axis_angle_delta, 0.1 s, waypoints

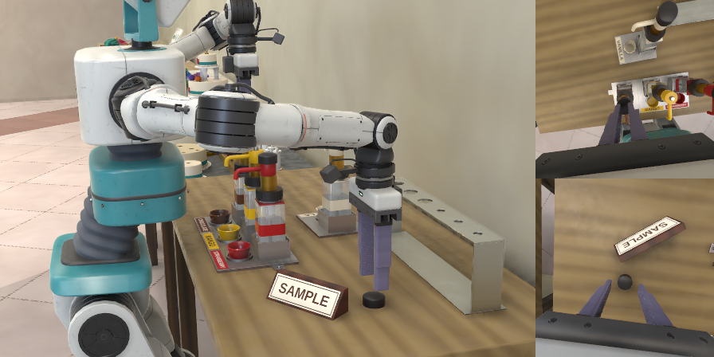R 417 -414 874, 0 -1 -100, 0 100 -1, 61. L 302 110 1062, 0 0 -100, 0 -100 0, 16. Base. Camera -25 -1520 1364, 22 94 -25, 97 -23 -3

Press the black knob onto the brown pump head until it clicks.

right position: 0.0 0.0 0.0; rotation: 0.52 0.18 -0.84 0.5
left position: 0.0 0.0 -1.6; rotation: -0.66 -0.70 -0.26 0.4
